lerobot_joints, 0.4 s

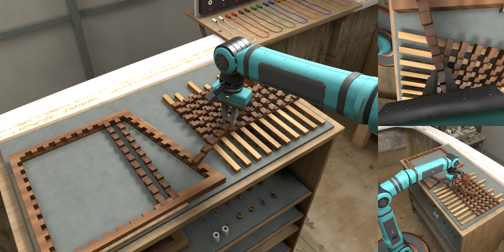R joints -23 -5 103 0 81 74, 566 210 94, 0 -1 -100, 78 62 0, 17. Camera -143 564 788, 70 -22 -67, -32 -95 -2
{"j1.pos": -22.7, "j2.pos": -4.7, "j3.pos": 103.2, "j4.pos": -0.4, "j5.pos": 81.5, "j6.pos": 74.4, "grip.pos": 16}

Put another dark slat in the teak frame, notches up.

{"j1.pos": -32.3, "j2.pos": -0.2, "j3.pos": 98.5, "j4.pos": -0.2, "j5.pos": 81.4, "j6.pos": 63.8, "grip.pos": 0}
